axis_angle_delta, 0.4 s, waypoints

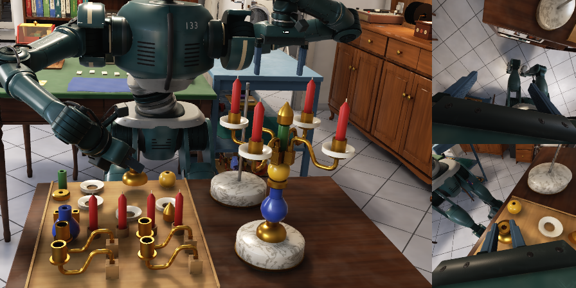R 469 -113 74, -49 60 -64, 77 63 1, 24. L 260 282 252, 0 0 -100, 0 -100 0, 110. Base. Camera 1524 -162 543, -91 21 -36, 19 98 7

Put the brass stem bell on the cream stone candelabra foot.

right position: 1.6 7.8 12.3; rotation: -0.01 0.00 -1.00 12.6; gripper: 0.0
left position: 0.0 0.0 0.0
base: 0.0 0.0 0.0
